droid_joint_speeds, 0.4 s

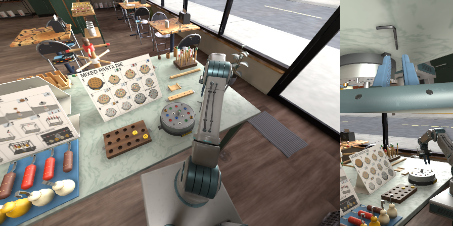R joints 31 56 -3 59 5 107 2, 506 -272 74, -53 40 -75, -60 -80 0, 18. Torso joints 441. Camera -3 127 627, 61 -19 -77, -30 -95 0

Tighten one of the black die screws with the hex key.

[0.01, 0.12, 0.00, -0.13, 0.01, 0.10, 0.01, 0.84, 0.000]
